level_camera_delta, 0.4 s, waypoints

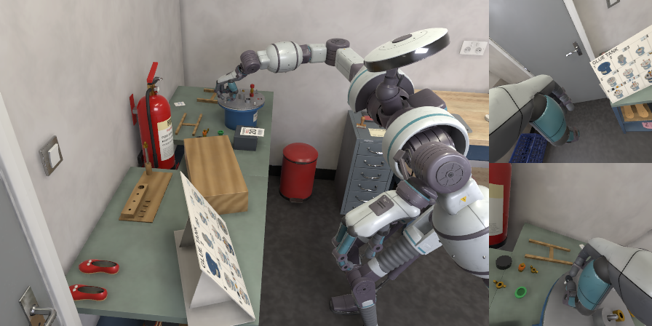R -74 840 1817, -3 100 1, -86 -3 51, 4, tips 24 40 133, 27 73 136, 9 55 81. L 262 623 580, 0 100 0, 95 0 33, 40, tips 21 -27 153, 30 -88 155, 6 -88 154. Base. Camera 1006, 2 56 83, 100 -3 0

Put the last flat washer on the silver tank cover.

R500508500500500500496t500503498i501496498m500500500 L500500500500500500501t500500500i500500500 B500500500
